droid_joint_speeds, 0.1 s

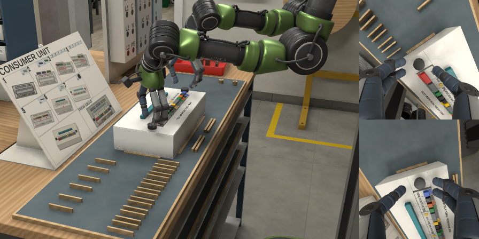R joints -36 10 91 -32 -76 -127, 513 19 1004, 0 0 -100, -96 29 0, 50, tips 0 -34 145, 12 33 147, -12 33 146. L joints 19 8 93 35 -83 117, 539 316 1003, -1 0 -100, 71 -70 -1, 50, tips 0 34 145, 12 -33 146, -12 -33 147. Torso joints 821. Base. Camera 216 1399 1509, 20 -89 -41, -97 -23 1

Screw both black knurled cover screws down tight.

[-0.13, -0.07, 0.61, -0.19, -0.74, 0.17, 0.61, 0.000, 0.000, 0.000, 0.000, 0.000, 0.000, 0.000, 0.000, 0.000, 0.13, -0.12, 0.68, -0.03, -0.41, 0.39, 0.60, 0.000, 0.000, 0.000, 0.000, 0.000, 0.000, 0.000, 0.000, 0.000, 0.000, 0.000, 0.000, 0.00]
